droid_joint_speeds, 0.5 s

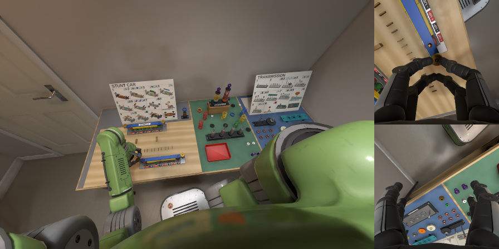R joints 85 -25 75 68 107 163 -25, 108 -566 178, 0 0 -100, 68 73 0, 126, tips 18 -74 147, 18 74 147, -18 74 147, -18 -74 147. L joints 1 -27 52 89 120 150 81, 398 198 104, 1 -2 -100, -80 60 -2, 11, tips 19 12 144, 18 -15 145, -18 -5 145, -18 5 145. Torso joints 786. Base. Camera 93 -23 800, 53 -16 -84, -29 -96 0

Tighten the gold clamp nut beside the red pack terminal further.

[0.00, 0.00, 0.00, 0.00, 0.00, 0.00, 0.00, 0.00, 0.000, 0.000, 0.000, 0.000, 0.000, 0.000, 0.000, 0.000, 0.000, 0.000, 0.000, 0.000, -0.05, -0.06, 0.18, -0.18, 0.09, -0.11, -1.06, 1.00, 0.000, 0.000, 0.000, 0.000, 0.000, 0.000, 0.000, 0.000, 0.000, 0.000, 0.000, 0.000, 0.000, 0.000, 0.000, 0.000]
